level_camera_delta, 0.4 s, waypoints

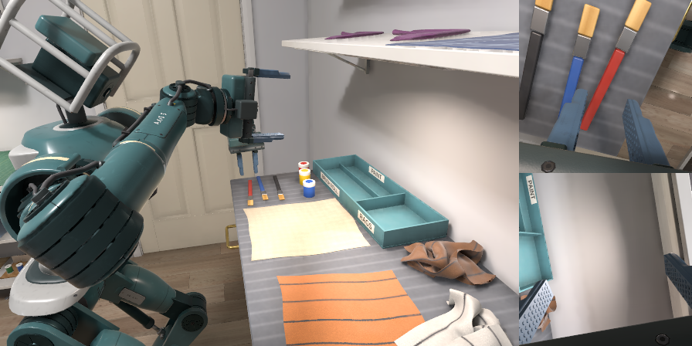R 31 140 668, 85 17 50, 15 -99 7, 110. L -66 417 1021, 0 100 0, -97 0 -22, 36. Base. Camera 498, -3 39 92, 100 7 0

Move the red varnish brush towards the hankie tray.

R493571481478512543500 L497554493500520500500 B500500500
